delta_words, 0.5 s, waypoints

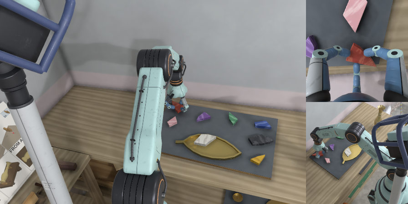R 12 862 1025, 1 100 1, -54 0 84, 38, tips 0 -26 133, 23 13 133, -24 13 133. Base. Camera 900, -8 62 78, 99 13 0

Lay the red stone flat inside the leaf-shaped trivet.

R right 14 up 40 near 22 cw 14 close 15t500505497i491496495m510496495 B500500500
